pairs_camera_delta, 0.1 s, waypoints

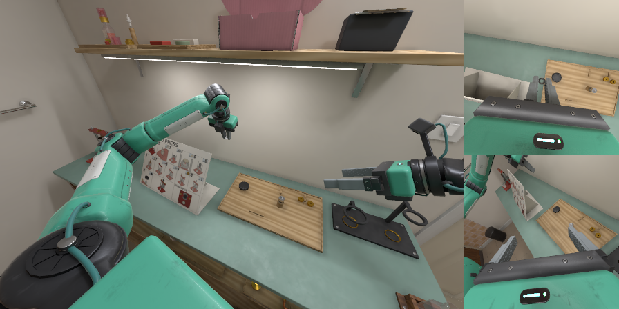R 269 58 386, -60 14 79, 78 -13 61, 110. L -24 -83 698, 13 51 85, 91 29 -31, 14. Base. Camera 657, 0 -81 -58

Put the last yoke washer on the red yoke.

R: rotation rx=+0.1 ry=+0.0 rz=+0.0 | L: position x=-64 y=-21 z=+9 rotation rx=+0.3 ry=-2.7 rz=+1.1 grip=-3 | base forward=+0 left=+0 turn_left=+0.0
